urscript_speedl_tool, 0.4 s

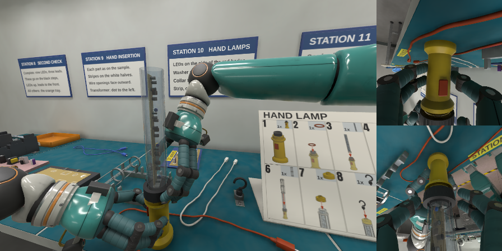R -54 162 233, -38 86 -34, 66 0 -75, 60, tips 0 -39 146, 12 38 147, -12 38 147. L -65 231 228, 85 44 30, -33 0 94, 32, tips 0 24 145, 12 -24 146, -12 -24 146. Base. Camera 283, 0 20 98, 100 0 0

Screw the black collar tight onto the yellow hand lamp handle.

speedl(in_tool([0.000, 0.000, 0.000, 0.01, 0.00, 0.02]), a=5) # right
rq_move(163) # right
set_thumb([0.000, 0.021, 0.000]) # right
set_index([0.000, -0.022, 0.000]) # right
set_middle([0.000, -0.023, 0.000]) # right
speedl(in_tool([0.000, 0.000, 0.000, 0.00, 0.00, 0.00]), a=5) # left
rq_move(221) # left
set_thumb([0.000, 0.000, 0.000]) # left
set_index([0.000, 0.000, 0.000]) # left
set_middle([0.000, 0.000, 0.000]) # left
set_base([0.000, 0.000, 0.000])
